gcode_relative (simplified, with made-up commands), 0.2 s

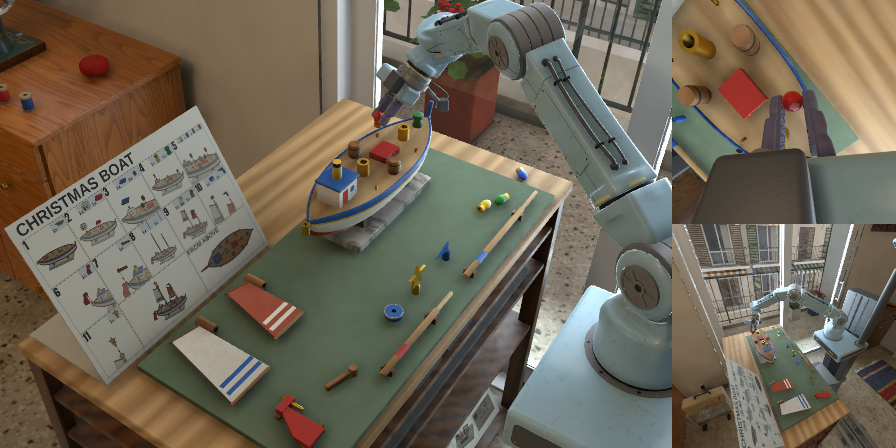R 682 -239 165, 33 51 -79, 85 -52 3, 17. Base. Camera -31 942 1054, 44 -62 -65, -82 -57 0

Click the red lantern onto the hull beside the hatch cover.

G91 G1 X1.5 Y0.4 Z-8.8 A0.8 B0.9 C0.6 S8.6
